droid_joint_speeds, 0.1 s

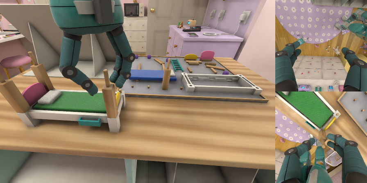R joints 92 64 -83 127 -90 79 0, 350 -160 942, 2 -3 -100, -12 -99 2, 31, tips 0 -25 146, 12 24 147, -12 24 147. L joints 64 112 -39 124 -64 93 -104, 300 389 1097, 0 0 -100, -76 -65 0, 112, tips 0 66 145, 12 -64 147, -12 -64 147. Torso joints 484. Base. Head -46 35. Camera 170 -63 1057, 57 -59 -57, -72 -70 0

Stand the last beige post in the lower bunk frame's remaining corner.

[0.17, 0.50, 0.26, 0.07, 0.44, 0.22, -0.39, 0.75, 0.000, 0.000, 0.000, 0.000, 0.000, 0.000, 0.000, 0.000, 0.000, 0.01, -0.02, 0.01, 0.01, 0.00, 0.02, 0.03, 0.11, 0.000, 0.000, 0.000, 0.000, 0.000, 0.000, 0.000, 0.000, 0.000, -0.001, 0.000, 0.000, 0.00, 0.00, 0.00]
